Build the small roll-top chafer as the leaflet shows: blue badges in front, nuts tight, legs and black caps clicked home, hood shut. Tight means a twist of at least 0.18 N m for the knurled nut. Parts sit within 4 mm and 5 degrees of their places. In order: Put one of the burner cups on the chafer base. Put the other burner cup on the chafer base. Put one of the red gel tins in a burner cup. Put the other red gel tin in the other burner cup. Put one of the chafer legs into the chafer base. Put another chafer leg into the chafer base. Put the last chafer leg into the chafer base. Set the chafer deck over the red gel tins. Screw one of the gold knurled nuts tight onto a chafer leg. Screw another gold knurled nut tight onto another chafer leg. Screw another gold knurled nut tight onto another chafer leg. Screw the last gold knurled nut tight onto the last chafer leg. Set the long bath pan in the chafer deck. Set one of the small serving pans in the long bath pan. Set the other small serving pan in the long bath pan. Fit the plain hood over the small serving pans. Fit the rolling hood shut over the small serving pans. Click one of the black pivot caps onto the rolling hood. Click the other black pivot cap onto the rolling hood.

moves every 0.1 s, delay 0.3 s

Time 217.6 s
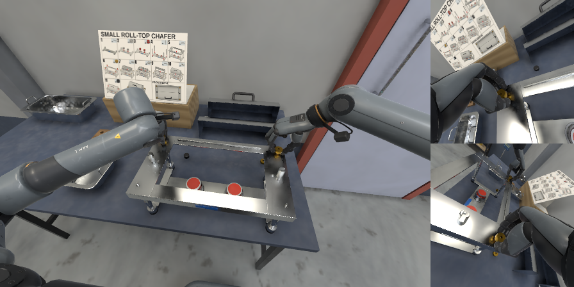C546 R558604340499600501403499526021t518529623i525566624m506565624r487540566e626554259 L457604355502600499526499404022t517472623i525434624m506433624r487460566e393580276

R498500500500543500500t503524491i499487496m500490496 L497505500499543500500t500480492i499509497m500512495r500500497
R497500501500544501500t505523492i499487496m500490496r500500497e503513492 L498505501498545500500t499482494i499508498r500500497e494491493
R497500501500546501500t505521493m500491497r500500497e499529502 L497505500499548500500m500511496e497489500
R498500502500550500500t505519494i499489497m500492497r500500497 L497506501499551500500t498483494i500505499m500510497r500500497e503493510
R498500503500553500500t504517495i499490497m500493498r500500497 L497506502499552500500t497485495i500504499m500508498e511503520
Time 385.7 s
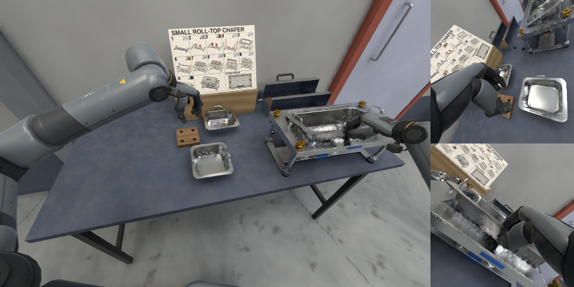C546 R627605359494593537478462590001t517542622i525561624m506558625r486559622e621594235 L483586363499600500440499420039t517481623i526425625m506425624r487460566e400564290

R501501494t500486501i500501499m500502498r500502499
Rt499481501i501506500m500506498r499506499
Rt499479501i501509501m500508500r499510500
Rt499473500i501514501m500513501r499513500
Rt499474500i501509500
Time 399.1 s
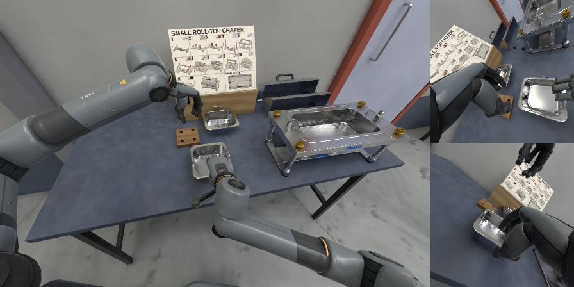C546 R502631333493593536483463591046t516515624i526578625m506579625r485578621e591613256 L483586363499600500440499420039t517481623i526425625m506425624r487460566e400564291

R500499500501500500500
hold
hold
R499507506
R499515511t500501500r500499500
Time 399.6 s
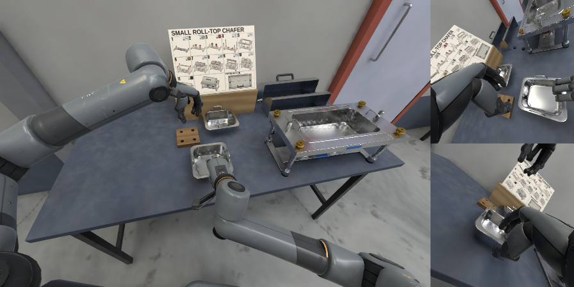C546 R502632333493593537483462591046t516515624i526578625m506579625r485578621e591614255 L483586363499600500440500420039t517481623i526425625m506425624r487460566e400564291

R499518510m500499500
R499517508m500499500
R498517506t501504500i500498500
R499516506t500501500i500499500m500499500
R499510504
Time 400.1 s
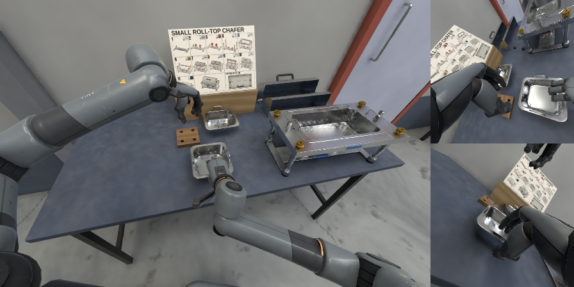C546 R502639337493593537483462591045t517516624i526578625m506578625r485578621e589614255 L483586363499600500440499420039t517481623i526425625m506425624r487460566e400564290

hold
Rt500499500
Rt500502500i500498500m500497500r500497500
Rt500505500i500495500m500495500r500495500
Rm500495500r500495500
Rt500504500i500495500m500495500r500494500
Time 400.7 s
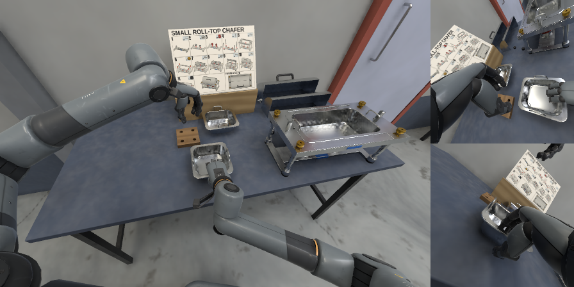C546 R501644339493593537482462591043t517517624i526577625m506577625r485578621e588615255 L483586363499600500440500420039t517481623i526425625m506425624r487460566e400564291

Rt500504500i500495500m500495500r500494500
Rt500504500i500495500m500495500r501494500
Rt500504500i500495500m500495500r501494500
Rt500504500i500495500m500495500r501494500
Rt500504500i500495500m500495500r501494500
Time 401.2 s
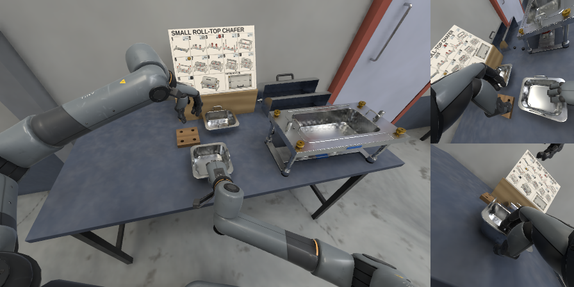C546 R501644339493593537483462591029t517523624i526569625m506569625r485569621e588615255 L483586363499600500440500420039t517481623i526425625m506425624r487460566e400564291

Rt500504500i500495500m500495500r501494500
Rt500505500i500495500m500495500r501494500
Rt500505500i500495500m500495500r501494500
Rt500505500i500495500m500495500r501494499
Rt500505500i500495500m500495500r500499499
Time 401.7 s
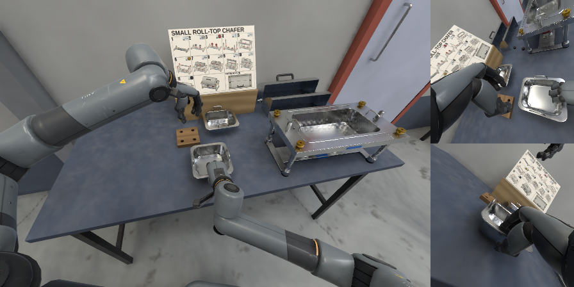C546 R501644339493593537483462591015t517529624i525561625m506561625r486559621e588615255 L483586363499600500440499420039t517481623i526425625m506425624r487460566e400564291

Rt500505500i499495500m500495500
Rt500505500i500495500m500495500
Rt500505500i500499500m500499500
Rt500506498i500495498m500497498
Rt502517493i499489495m500494496r500498499
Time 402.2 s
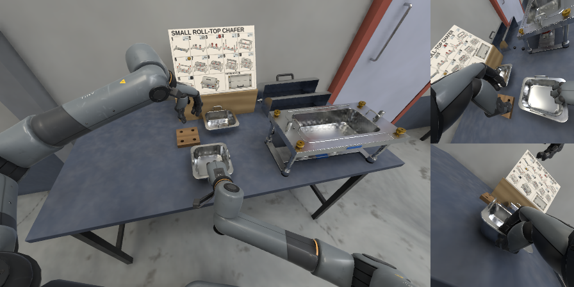C546 R501644339493593537482462591001t517537624i524554625m506554625r487556621e588615255 L483586363499600500440499420039t517481623i526425625m506425624r487460566e400564291

Rt504526488i499483493m500490495r500497499
Rt504528486i499483492m500490495r500497499
R501497500t504528487i499482492m500490495
R502485499504500501500r500497499e506496501
R506472499508500502500
R518465502507500501500
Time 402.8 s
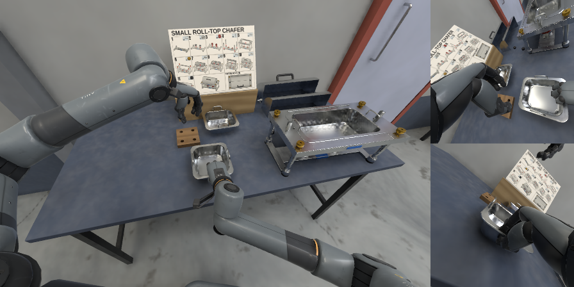C546 R501644339493593537482462591000t516539623i524553625m506553625r487555620e588615255 L483586363499600500440499420039t517481623i526425625m506425624r487460566e400564290

R531462505504500500500
R538462506e532481497
R540464507e533478497
R540464507e531477496
R539464507e530476494
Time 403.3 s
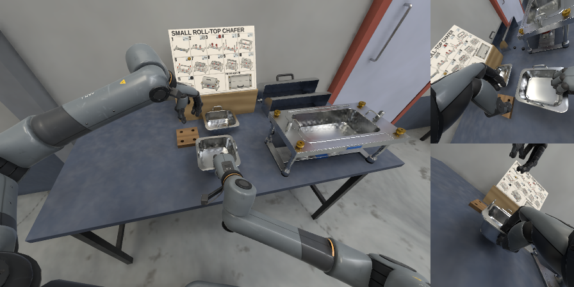C546 R511628341492589545483455587000t516539623i524553625m506553625r487555621e600609254 L483586363500600500440500420039t517481623i526425625m506425624r487460566e400564290

R540463507e529473493
R540463506e529471491
R540464506e527469490
R540464507e525466489
R540464507
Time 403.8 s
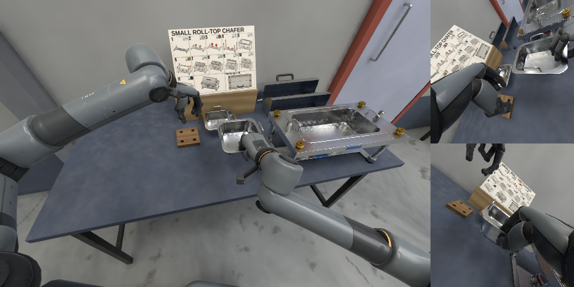C546 R531610344492589544483455588000t516539623i524553625m506553625r487555620e613598252 L483586363500600500440500420039t517481623i526425625m506425624r487460566e400564290

R540464507
R540464506
R540464507
R540465507501501500500
R540464507
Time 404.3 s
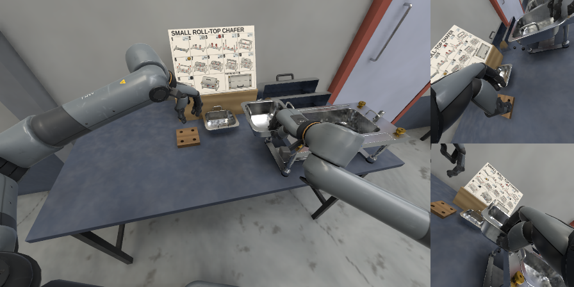C546 R556589349491589544483455588000t516539623i524553625m506553625r487555620e629574243 L482586363499600500440499420039t517481623i526425625m506425624r487460566e400564290

R540463506e507456483
R540464506e503458483 Le500501500
R541466507
R543470508
R545482508
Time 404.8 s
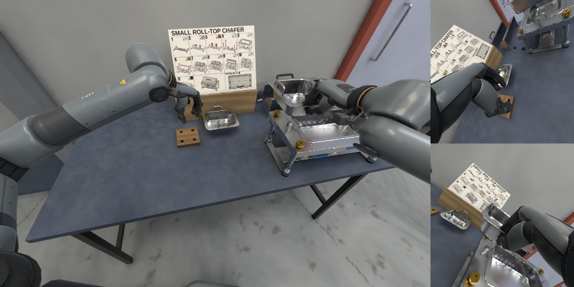C546 R576572353492589544483455588000t516539623i524553625m506553625r487555620e633556235 L482586363499600500440499420039t517481623i526425625m506425624r487460566e400564290

R545499508500501500500t506527487r500497499
R535523506
R522542504
R511551502
R504551501
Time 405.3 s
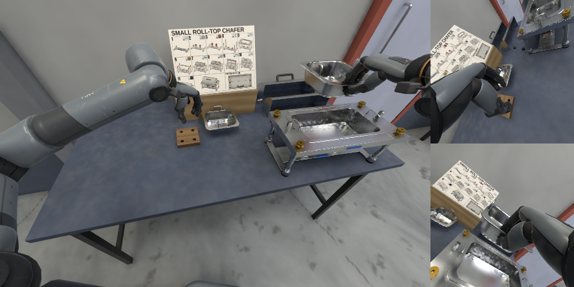C546 R600561357492589544484455588000t517539623i524553625m506553625r487555620e633542229 L483586363500600500440500420039t517481623i526425625m506425624r487460566e400564291

R500544500
R499533499
R499520499
R500508499
R500501500
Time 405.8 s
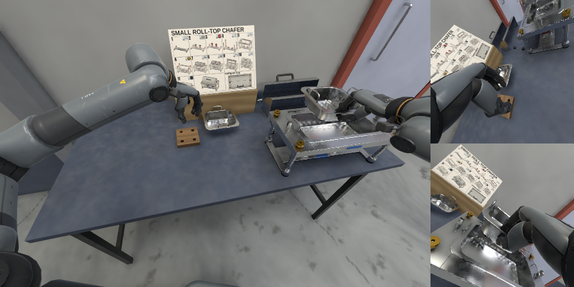C546 R607586358492590544484455588000t517539623i524553625m506553625r487554620e633555228 L482586363499600500440499420039t517481623i526425625m506425624r487460566e400564290

hold
hold
hold
R499506499500497499500
R498513500500495498500
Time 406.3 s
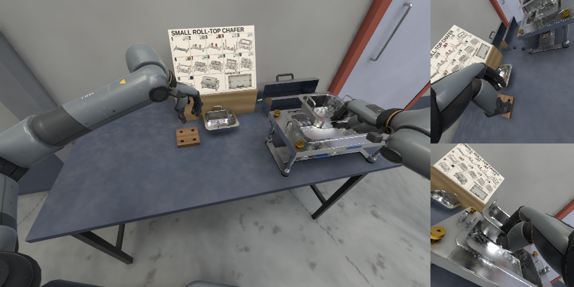C546 R606592358492590544484455588000t517539623i524553625m506553625r487554620e633559228 L482586363499600500440499420039t517481623i526425625m506425624r487460566e400564290

R499515500499496498500
R499514500498498499500
R500513499498500500500
R500512499498500500500
R500507499
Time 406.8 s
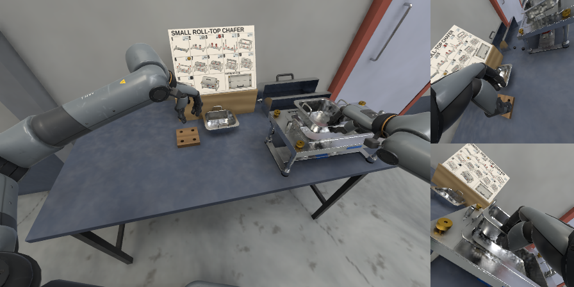C546 R606598358492591542478458588000t517539623i524553625m506553625r487554620e633559229 L482586363499600500440499420039t517481623i526425625m506425624r487460566e400564290

R500502500
hold
hold
hold
hold
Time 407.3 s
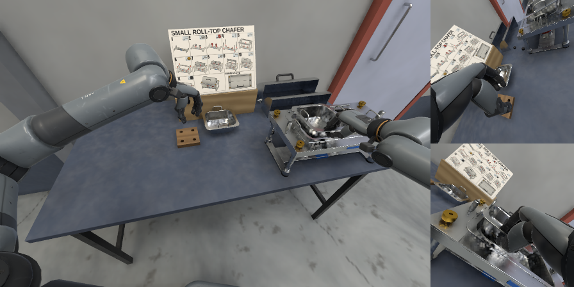C546 R606603358492592539478460589000t517539623i524553625m506553625r487554620e633561230 L482586363499600500440499420039t517481623i526425625m506425624r487460566e400564290

R500501500497500499500
R500504500493501498500
R500505500492501498500t504527488i498481491m500491496r500497499
R500505500492500499500t503521492i499486494m500493497r500498499
R500503499495500499500t501507498i500495498m500498499r500499500
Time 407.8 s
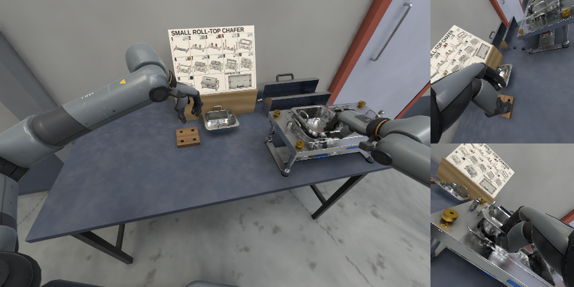C546 R606604358494594534478466591000t517539623i524553625m506553625r487554620e633560232 L482586363499600500440499420039t517481623i526425625m506425624r487460566e400564291

R500502497t500499500i500500499m500500499r500501500
R500503496t500498500i500501500m500501499
R501503496t500499500i500498500m500499499r500499499
R501502496t500499500i500499499m500499499r500499499
R501502496t500495500i500500499m500501499r500502499
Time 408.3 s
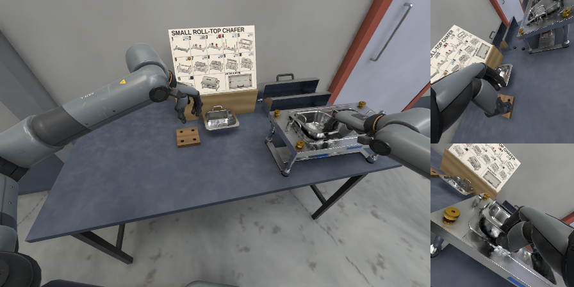C546 R606605357495596527478473594000t517539623i524556625m506555625r487556621e633559234 L483586363499600500440500420039t517481623i526425625m506425624r487460566e400564290

R501502495t500488501i501509499m500507499r500505500
Rt500490501i500504499m500504499
Rt500484502i501507499m500508499r499507499
Rt500480501i501508500m500510500r499511499
Rt500479500i501510500m500511500r499511500
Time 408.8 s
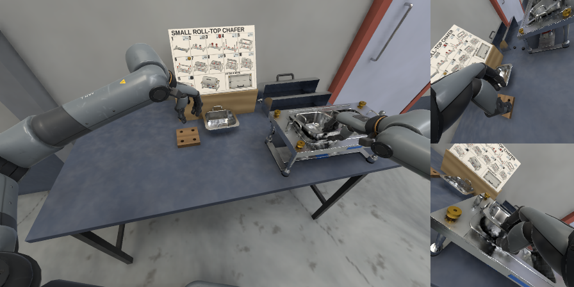C546 R606604356495596527478473594010t517535622i525563625m506561625r486561621e633558233 L483586363499600500440499420039t517481623i526425625m506425624r487460566e400564291

Rt499481499m500506500
Rt499484499i500503500
Rt499488500
hold
Rt500494501
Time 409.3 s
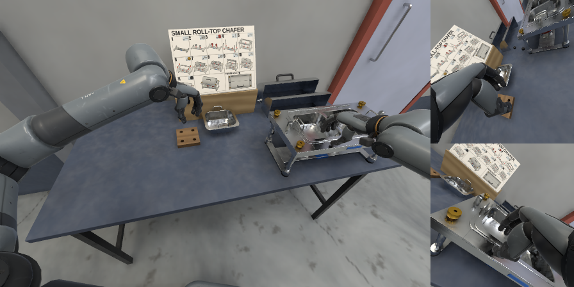C546 R606604356495596527478473594041t517516622i526573625m506573624r485573621e633558233 L483586363500600500440500420039t517481623i526425625m506425624r487460566e400564291

Rt500495501
Rt499496501
Rt499496502
Rt499497502
Rt499497501
R501502501t500503500i500498500m500499500r500499500
R501493504t500504499
R501488509500501500500t501512498i500494499m500497500r500497500
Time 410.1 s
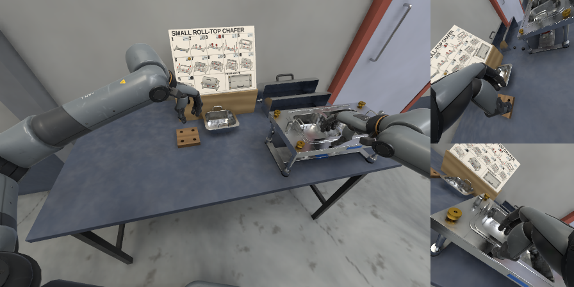C545 R606604356495596527478473594040t517516624i526573625m506573624r485573621e633558234 L483586363500600500440500420039t517481623i526425625m506425624r487460566e400564291

R499490511t502522495i499489497m500494498
R499494513499501500500t500500501i500499500m500499500r500499500
R499497514499501500500t499498502i500501501m500498501r500497500
R500500513499502500500t499497502i500500501m500498501r500496500
R500500513m500496500
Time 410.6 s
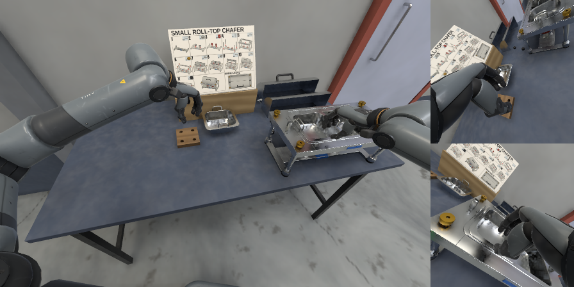C546 R606600360495597526479474594018t518532621i525564623m506568623r485570621e632560238 L483586363499600500440500420039t517481623i526425625m506425624r487460566e400564291

R499499513499501500500t500508498i500497499m500498499r500495500
R499500513499501500500t500502500i500500501m500499500r500499500
R499500510t500502499i500500501r500497500
R499500505500501500500t501511497i500494499m500497500
Rt500499501i500499500m500500501
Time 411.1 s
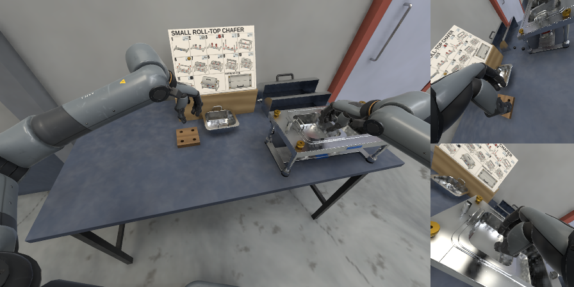C546 R606600367496597524481476595019t517529623i525564624m506565624r486566621e631563244 L482586363499600500440500420039t517481623i526425625m506425624r487460566e400564291

Rt501507498i500495498m500498499
Rt499495502i500501501m500499500
Rt500503499i500498499m500498499
Rt501509497i500495498m500496499
R504503503t500496501i500501501m500500501
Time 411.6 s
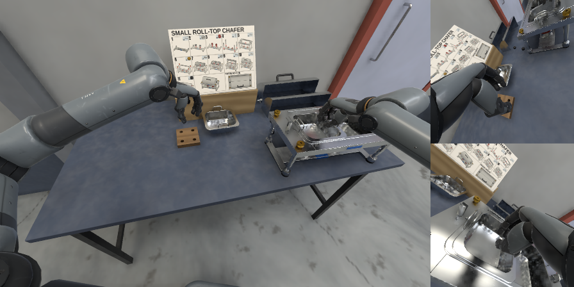C546 R606600369496597523482477596011t517535622i525562624m506564624r486563621e630565247 L482586363499600500440500420039t517481623i526425625m506425624r487460566e400564291

R509509508m500501501
R509514509
R506518505
R503517501i500501500
R503513500
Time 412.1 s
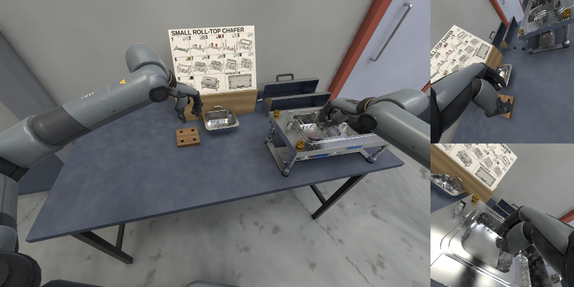C546 R608601371496597523482476595011t517534623i525561625m506562624r486563621e629566249 L483586363499600500440500420039t517481623i526425625m506425624r487460566e400564291

R504507500
R505502500
R504500501
hold
hold
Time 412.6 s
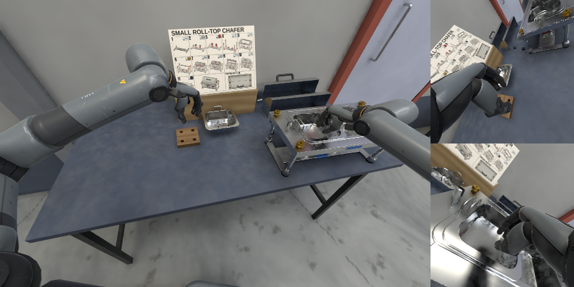C546 R610609373496597523482476596015t517531623i525563625m506563625r486563621e628569249 L483586363499600500440500420039t517481623i526425625m506425624r487460566e400564291

hold
R501500500
R502500500
hold
R501499500
hold
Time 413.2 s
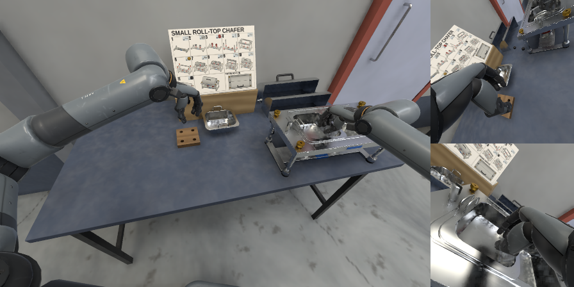C546 R612609373496597523482476596015t517531623i525563625m506563625r486563621e628569249 L483586363499600500440499420039t517481623i526425625m506425624r487460566e400564291

hold
hold
R501500500
R502500500
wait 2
Rr500500501
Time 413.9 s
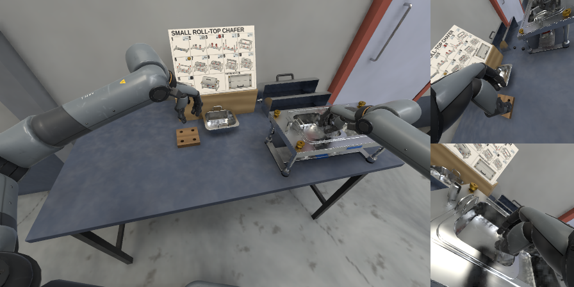C546 R612609373496597523482476595015t517531623i525563625m506563625r486563621e628569249 L483586363499600500440500420039t517481623i526425625m506425624r487460566e400564291

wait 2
R501500500
R502500500
R502500500
hold
Rr500500499
hold
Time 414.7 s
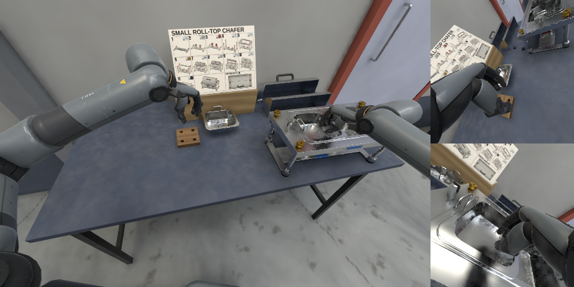C546 R613609373496597523482476595015t517531623i525563625m506563625r486563621e628569250 L483586363499600500440500420039t517481623i526425625m506425624r487460566e400564291

hold
R497495499
R494490499
R495484499e502491500
R498482499
R500488500
R500495500
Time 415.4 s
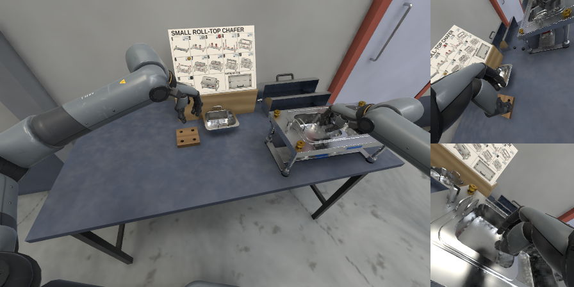C546 R611606373496597523482476595015t517531623i525563625m506563625r486563620e629567249 L482586363499600500440499420039t517481623i526425625m506425624r487460566e400564291

hold
hold
hold
R500495500t500498500i500502500m500502500r500503500 L500490500
R500491500t500497500i500503500m500503500 L500479500
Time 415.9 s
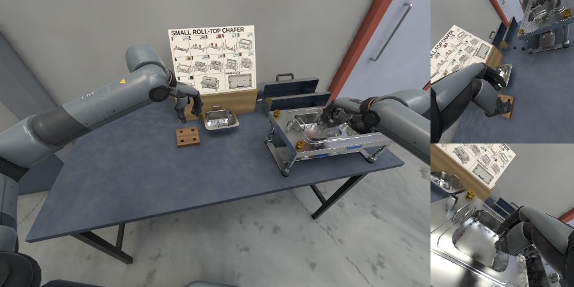C546 R611602373496597523482476596015t517531624i525563625m506563625r486563620e629565249 L482586363499600500440499420039t517481623i526425625m506425624r487460566e400564291

R500489500t500495500i500505500m500505500r500505500 L500472500
R499490499t500498500i500502500m500502500r500502500 L500469500
R499489499t500495500i500505500m500505500r500505500 L500471500
R500489499t500498500i500502500m500502500r500502500 L500477500
R499487497499501499500t500494500i501505500m500505500r500505500 L500487500
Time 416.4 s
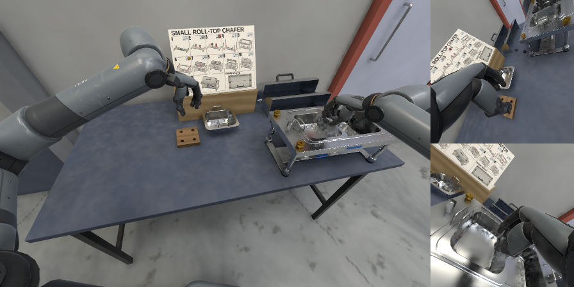C546 R611597373496597523482476596023t517527624i525567625m506567625r486567620e629564250 L483575363500600500440500420039t517481623i526425625m506425624r487460566e401560293

R497485493t500498500i500502500m500502500r500501500 L500496500
R494478484497502500500t500495500i500504500m500505500r500504500
R490472474494503500500t500498500i500502500m500502500r500502500
R488468468492504499500t500496500i500504500m500504500r500504500
R487466465491504499500t500498500i500502500m500501500r500502500
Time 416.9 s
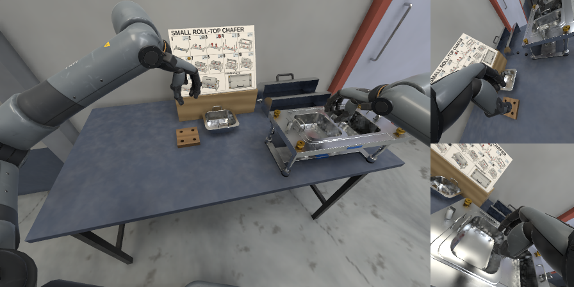C546 R610591370497598522483478596032t517522623i526571625m506571625r485571621e630561249 L483569363499600500440499420039t517481623i526425625m506425624r487460566e402557294

R487465465491504499500t500496500i500504500m500503500r500504500
R487466465491504500500t500498500i500502500r500502500
R489470469492503500500t500497500i500503500m500503500r500503500e499475487
R491475475493502500500e498479492
R495486486e499490496
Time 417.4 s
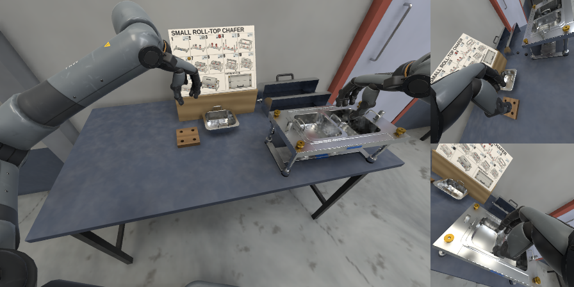C546 R603571350500600506492494599043t517517623i526577625m506576625r485577621e632545238 L483569363499600500440499420039t517481623i526425625m506425624r487460566e402557294

R499495496 L500500500
R501500500499500500500
hold
hold
hold
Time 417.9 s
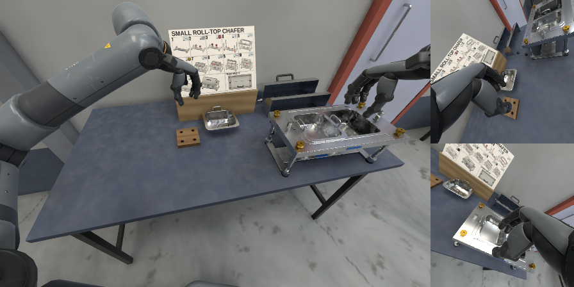C546 R601564343500600500494500600046t517516623i526578625m506578625r485579621e632540235 L483569363499600500440499420039t517481623i526425625m506425624r487460566e402557294

hold
L500499500
hold
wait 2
B503500498
B512500491
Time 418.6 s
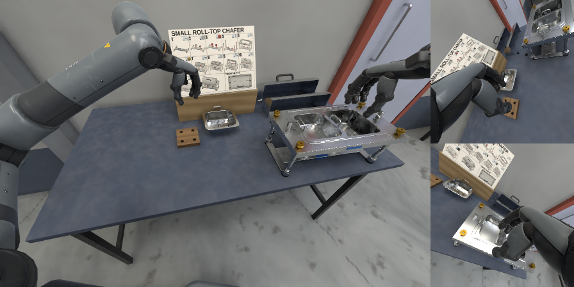C546 R601564343500600500494500600046t517516623i526578625m506578625r485579621e632540236 L482569363499600500440499420039t517481623i526425625m506425624r487460566e402557294

B525500482
L501502504 B537499472
L502503506 B546498465
B554498460
R502501500500501500500 B559498459
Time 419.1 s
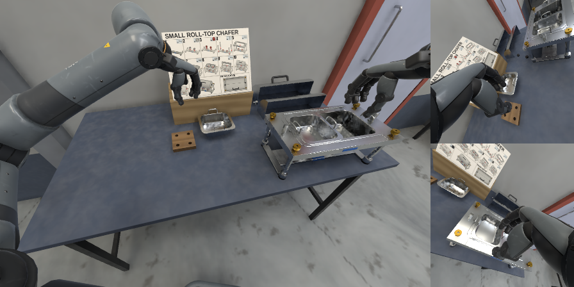C545 R601564343501600500494500600046t517516623i526578625m506578625r485579621e632540237 L483568363500600500440500420039t517481623i526425625m506425624r487460566e403557295

L501500500 B561498457
B559497456
B555498459
B548498466
B539499474
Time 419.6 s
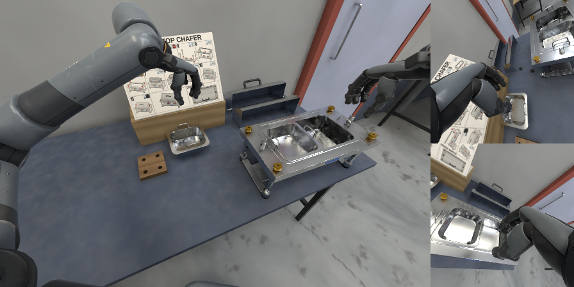C546 R601564342501600500494500600046t517516623i526578625m506578625r485579621e632540235 L483569363500600500440499420039t517481623i526425625m506425624r487460566e403557294

B528499481
R498497497 L497498496 B515500491
B504500500
B499500510
B499500519
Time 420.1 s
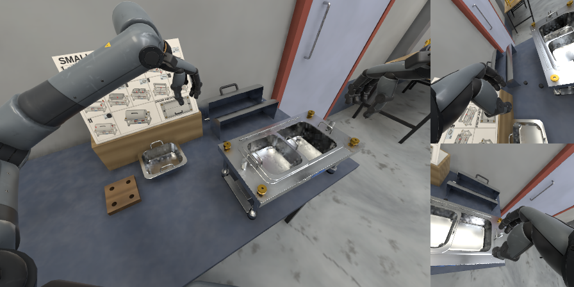C546 R601565342500600500494500600046t517516623i526578625m506578625r485579621e631540234 L482569363499600499440499420039t517481623i526425625m506425624r487460566e402557293

R499500500 B500500530
R498502504 B500500539
R498501503500499500500 L498501502 B500500547
B500500554
R499498498500500500500 B500500561
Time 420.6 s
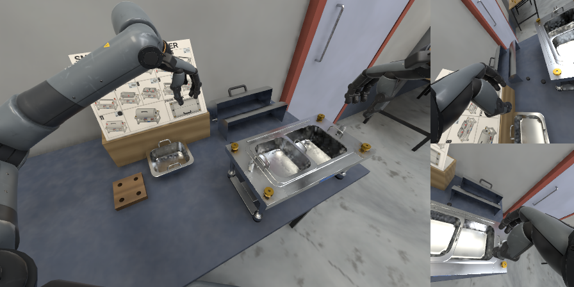C546 R601564343500600500494500600046t517516623i526578625m506578625r485579621e631540236 L482569363499600500440499420039t517481623i526425625m506425624r487460566e402557294

R499499499 B499500568
L499500500500499500500 B500500573
B500500577
R499500501 B500500579
B500500579
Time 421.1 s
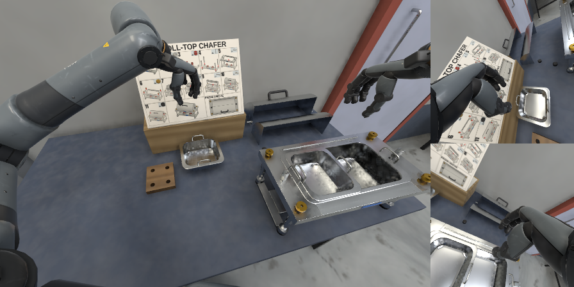C546 R601564343500600500494500600046t517516623i526578625m506578625r485579621e632540236 L482569363499600500441499420039t517481623i526425625m506425624r487460566e402557294

R499499499 B500500579
B500500578
B500500575
B500500571
B500500566
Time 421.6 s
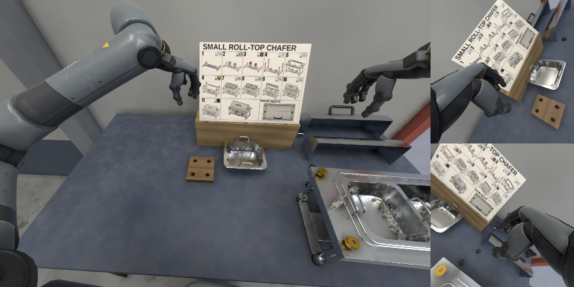C546 R600564343500600500494500600046t517516623i526578625m506578625r485579621e632541237 L482569363499600500441499419039t517481623i526425625m506425624r487460566e402557294

R501500499 B500500560
B500500552
L501500500 B500500544
R501500499 B500500536
R501500499 B500500526
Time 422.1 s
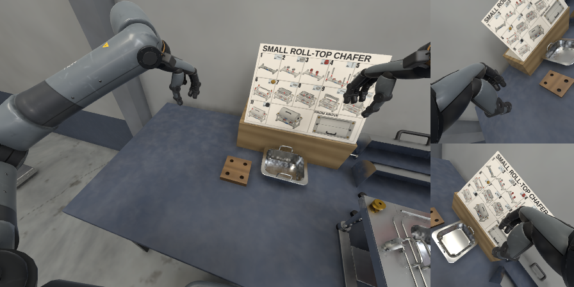C546 R601564343501600500494500600046t517516623i526578625m506578625r485579621e632540234 L482569363499600500441500419039t517481623i526425625m506425624r487460566e404557296

L502499499 B500500516
R502500499 L503499499500501500500 B500500506
L502500500
hold
hold
